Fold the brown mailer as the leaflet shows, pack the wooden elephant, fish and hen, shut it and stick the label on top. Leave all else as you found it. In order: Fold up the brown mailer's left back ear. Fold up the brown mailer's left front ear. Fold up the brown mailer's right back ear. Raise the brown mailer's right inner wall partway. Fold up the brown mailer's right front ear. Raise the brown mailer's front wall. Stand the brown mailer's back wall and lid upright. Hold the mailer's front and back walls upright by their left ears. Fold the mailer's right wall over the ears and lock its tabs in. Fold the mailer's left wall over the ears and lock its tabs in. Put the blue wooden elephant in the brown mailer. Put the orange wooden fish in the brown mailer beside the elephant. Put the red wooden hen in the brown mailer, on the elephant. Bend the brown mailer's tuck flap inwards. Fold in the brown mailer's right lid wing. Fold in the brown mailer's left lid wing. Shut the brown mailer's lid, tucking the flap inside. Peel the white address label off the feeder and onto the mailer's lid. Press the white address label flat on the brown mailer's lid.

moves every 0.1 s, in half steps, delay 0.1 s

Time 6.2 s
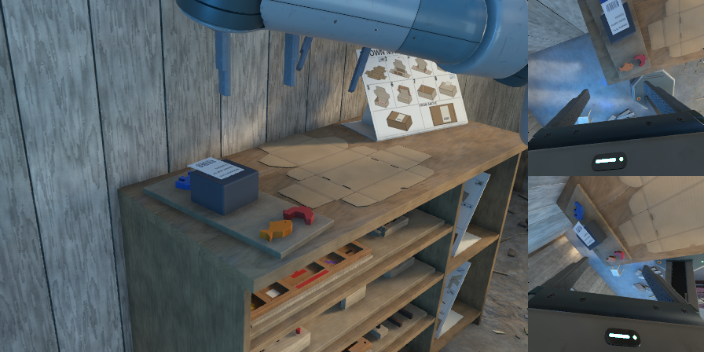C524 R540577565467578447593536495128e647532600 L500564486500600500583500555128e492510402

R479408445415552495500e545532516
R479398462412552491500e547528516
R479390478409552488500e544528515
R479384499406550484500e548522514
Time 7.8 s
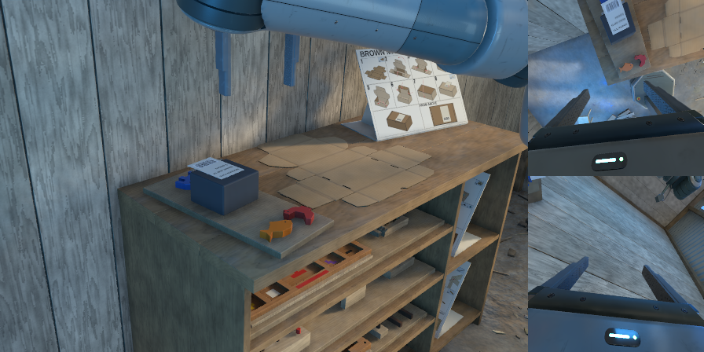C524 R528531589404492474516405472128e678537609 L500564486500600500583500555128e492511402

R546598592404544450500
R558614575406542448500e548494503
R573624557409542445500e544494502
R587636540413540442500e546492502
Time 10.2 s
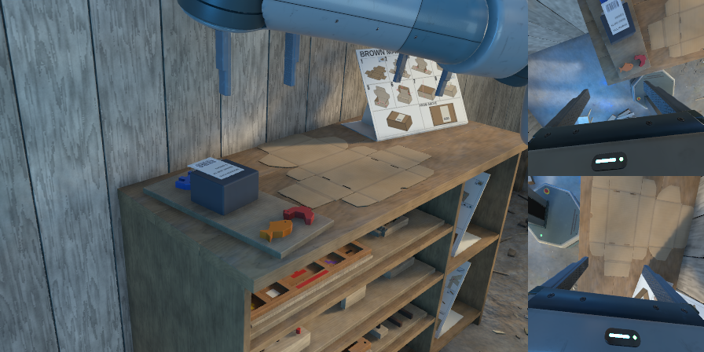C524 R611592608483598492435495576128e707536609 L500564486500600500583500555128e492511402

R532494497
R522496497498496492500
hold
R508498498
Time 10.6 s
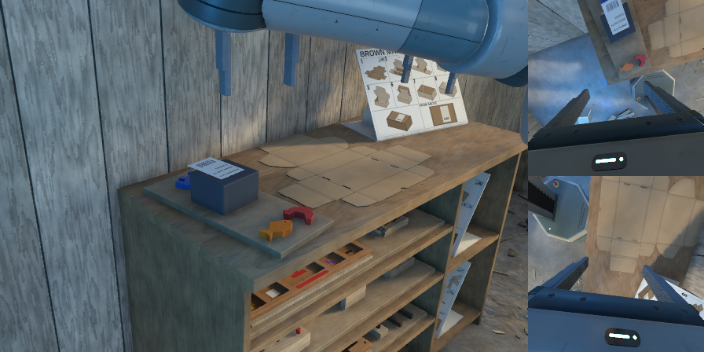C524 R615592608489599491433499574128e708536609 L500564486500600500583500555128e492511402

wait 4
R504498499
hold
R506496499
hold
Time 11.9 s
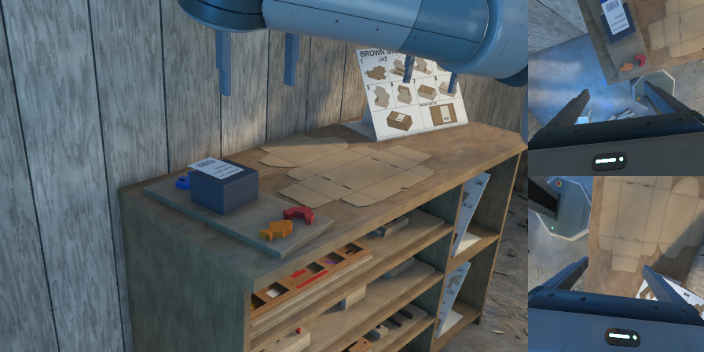C524 R616592608490599490433500574128e708535609 L500564486500600500583500555128e492511402

R453546476 L529576598500496500500
R447552475500500500495 L529584610500494500486
R447552473 L532586612
R446552469502498502496 L534586611502494502486e486486628
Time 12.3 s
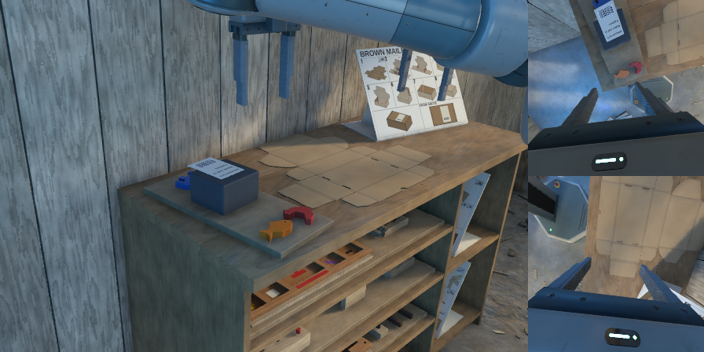C524 R609599604490599490433501574115e699540609 L504576501501600499582500558086e489507420

R448552469 L534586611502494502500e491492633
R446552469500500502496 L534586611502494502487e496500636
R446552471 L534586613502494500500e501512637
R447552473500500502496 L532588614502494500486e504522634
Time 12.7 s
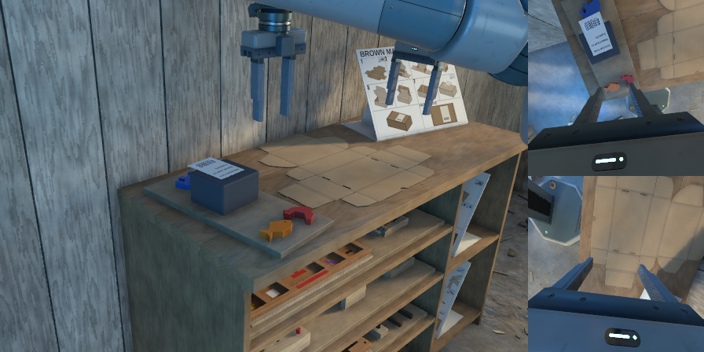C524 R600608599490599491432500574107e691545609 L509589519500600499580501560059e488506441

R446552471 L532588614502494500500e511528637
R448552469500500500496 L532588614502494502486
R446552469 L532586614502494502500
R446552471500500500495 L532586614504494501486
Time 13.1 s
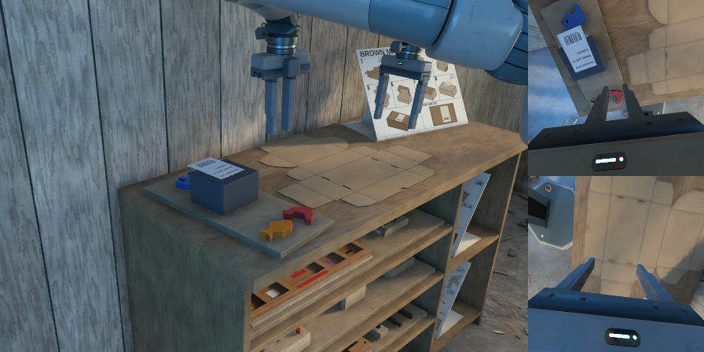C524 R592615596490599491432500574099e684549608 L513602535501600498578501563031e489509458

R446554471 L534586613504494501500
R449554473 L532588614504494501483e540558622
R455560475 L532588612502494502500e548558622
R462564478 L530592606502494502500
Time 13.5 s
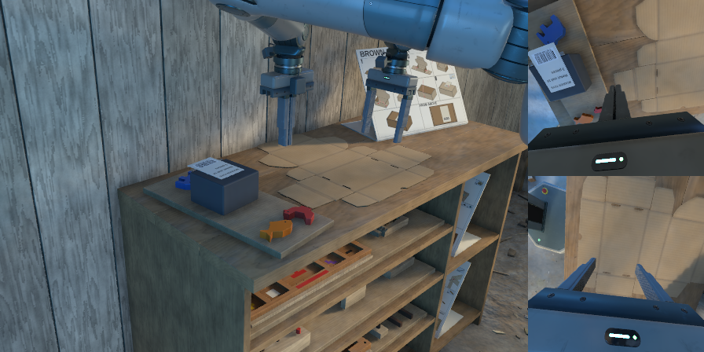C524 R583624591490599490432501574094e675554606 L518616553500600499576500565000e494517478

R474570485 L526606586
R486572491502500502497 L518612562
R495552495502500502497 L510588533
R501530496 L506550515
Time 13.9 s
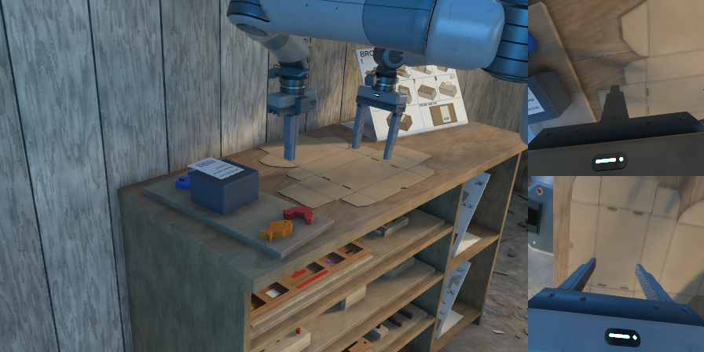C524 R578637589490599491432500574091e669562603 L522635569500600499574501567000e502531495

hold
hold
hold
hold
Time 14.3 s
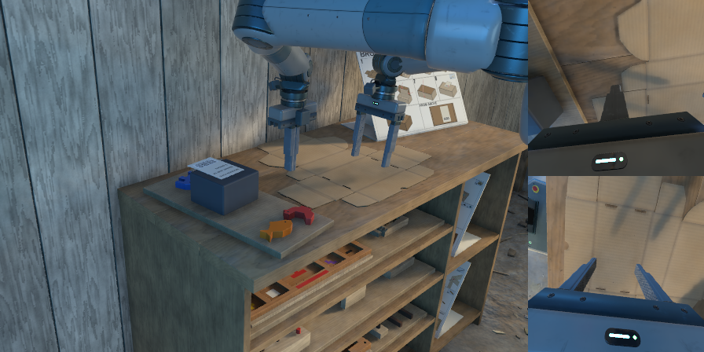C524 R578639589490599491432500574091e669563602 L522639570500600500574500567000e503532496

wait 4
L502496498
hold
L503494497
L503496497
hold
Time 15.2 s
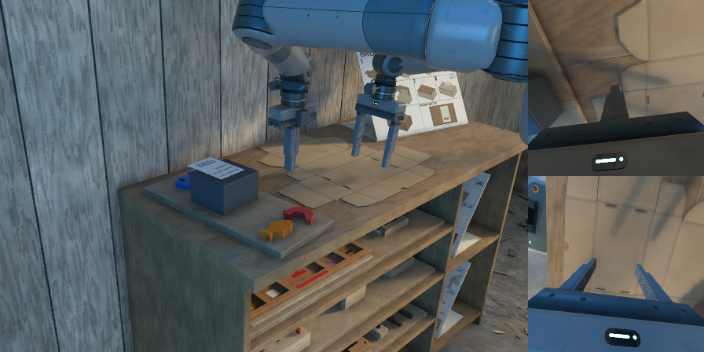C524 R578639589490599491432500574091e669563602 L522639570500600500574500567000e503532496

L502498498
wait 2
R502514500 L502516498500498500500e506512507
R502532500 L501534496e509522512
R502540498 L501540496
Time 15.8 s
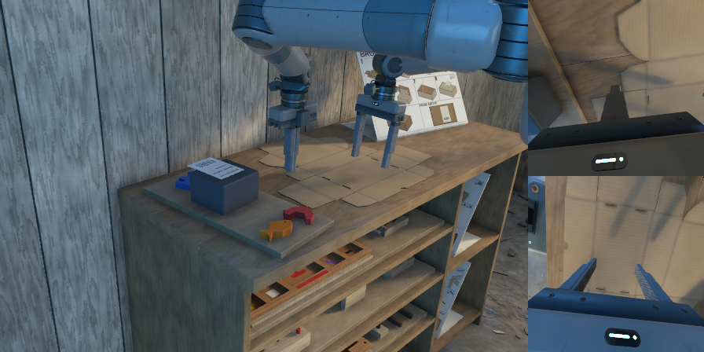C524 R578640589490599491432500574091e669563602 L522640569500600500574500567000e503533496

R502536498 L502536498
R500530498 L502526498
R500526498 L502520498
R502520498 L502512498
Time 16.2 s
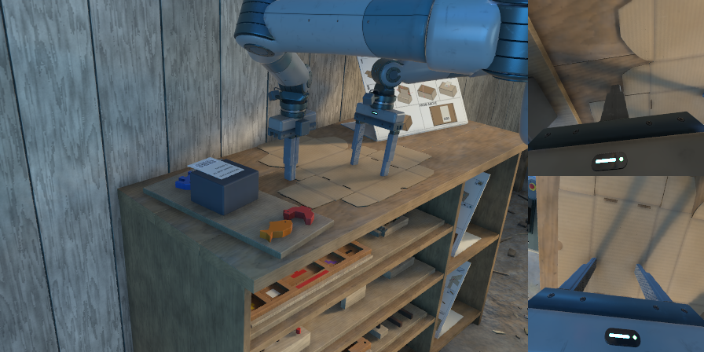C524 R578646589490599491432500574091e669566601 L522646569500600500573500568000e504536497

hold
hold
R502520498498500500500
hold
hold
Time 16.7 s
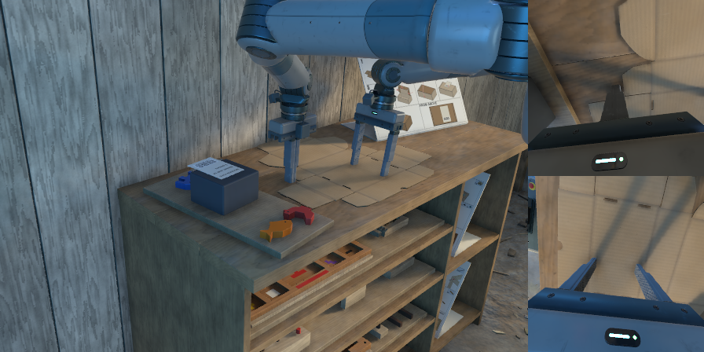C524 R578646589490599491432500574091e668566601 L522647569500600500574500568000e504537497

hold
hold
L498500500
L498502502
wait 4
L500504502
L511504512
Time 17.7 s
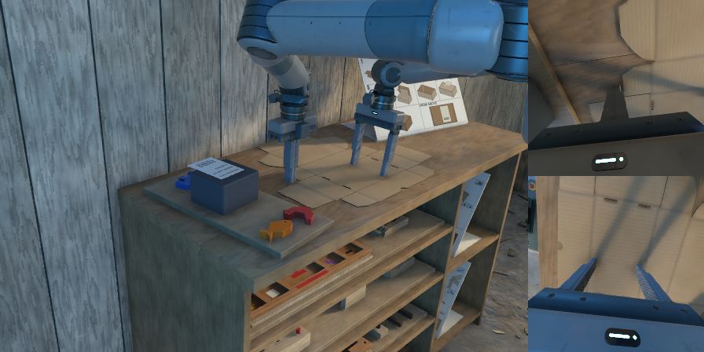C524 R578646589490599491432500574091e668566601 L522647569500600500574500568000e504538498

L521502522
L524492523
L518480516
R502520498 L516466515
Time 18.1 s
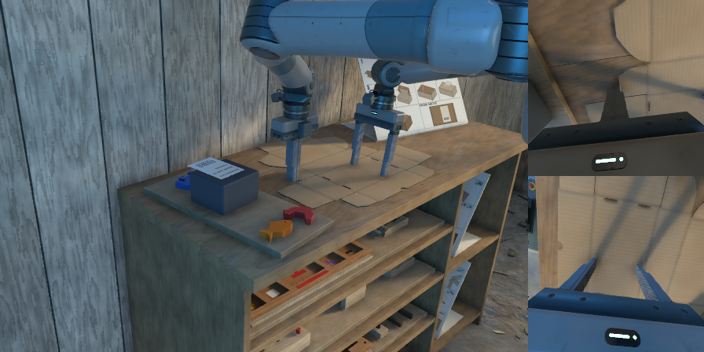C524 R578646589490599491432500574091e668566601 L524647571499600499573501568000e506538500

L520454516
L528450522e507474511
L530452522503500495500e507470511
L512466508508500490500e489480486
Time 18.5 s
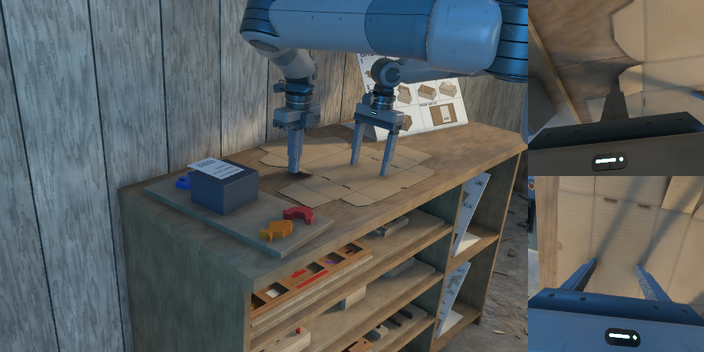C524 R578646589490599492432500574091e668566601 L525640572498600499573502568000e506535500

L489486486513500485500e463502447
Re500506498 L475518473518500480500e450528423
L471540470521500477500e450550415
L481546480520500479500e467550438
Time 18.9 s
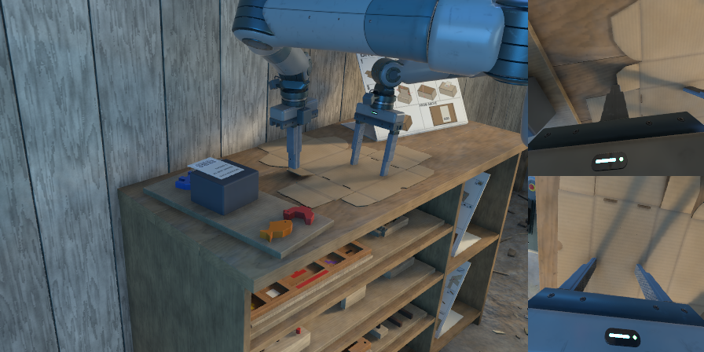C524 R578646589490599491432500574091e668566601 L524640571508599507573489567000e500535492

L494544493515500484500
L511524512511500487500
L523510521512500489500
L526488523518500481500
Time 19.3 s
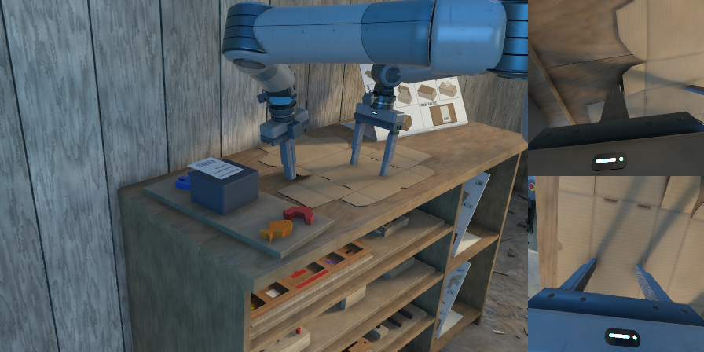C524 R578646589490599491432500574091e668565601 L523645571516598514572479566000e498540487

L523472519523500476500
L531460526522500479500
L539458534513500487500
L549462544505500495500
